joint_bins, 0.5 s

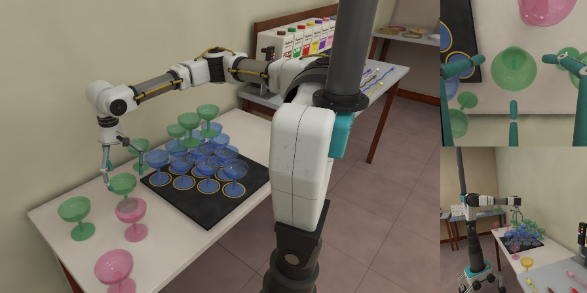R joints 85 26 -93 94 83 -85 24, 612 -47 136, 0 0 -100, 71 71 0, 114, tips 0 -64 199, 55 31 199, -55 32 200. Torso joints 344. Base. Camera -44 501 771, 38 -74 -55, -89 -46 0

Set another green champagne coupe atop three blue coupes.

123 127 126 126 124 131 127 167 128 128 128 128 128 128 128 128 128 128 128 128 128
